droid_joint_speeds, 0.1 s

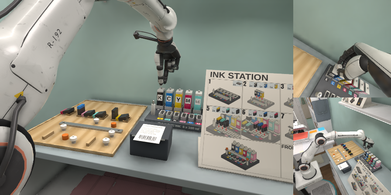R joints 11 36 66 -5 48 -26, 834 -104 169, 0 0 -100, 100 -3 0, 13, tips 21 48 176, 34 85 178, 9 80 177, -14 61 80, -32 59 73. Torso joints 472. Base. Camera -72 -251 347, 93 23 -28, 24 -97 2

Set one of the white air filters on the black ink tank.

[0.04, -0.04, 0.11, 0.23, -0.13, -0.10, 1.00, 0.000, 0.000, 0.000, 0.000, 0.000, 0.000, 0.000, 0.000, 0.000, 0.000, 0.000, 0.000, 0.000, 0.000, 0.000, 0.000, 0.000, 0.000, 0.00]
